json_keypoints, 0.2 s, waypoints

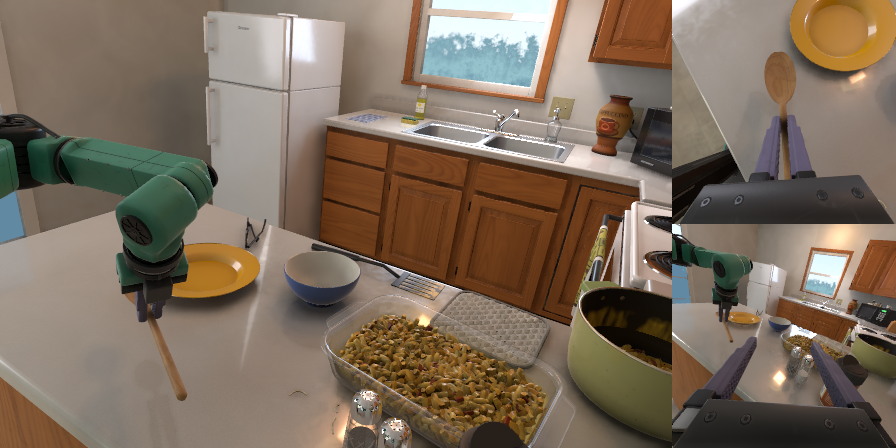R 411 -32 206, 27 96 -7, 96 -26 12, 80. L 259 359 91, -15 46 -87, 95 31 0, 9. Camera 364 -259 498, 24 89 -39, 97 -23 8
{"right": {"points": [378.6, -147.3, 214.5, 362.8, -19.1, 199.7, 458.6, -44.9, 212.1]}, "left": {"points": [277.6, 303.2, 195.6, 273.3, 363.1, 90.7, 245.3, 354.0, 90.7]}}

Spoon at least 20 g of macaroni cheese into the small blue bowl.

{"right": {"points": [378.9, -147.4, 214.2, 363.1, -19.2, 199.5, 458.9, -45.0, 211.9]}, "left": {"points": [279.1, 302.5, 196.8, 271.8, 361.2, 91.9, 252.6, 355.5, 92.0]}}
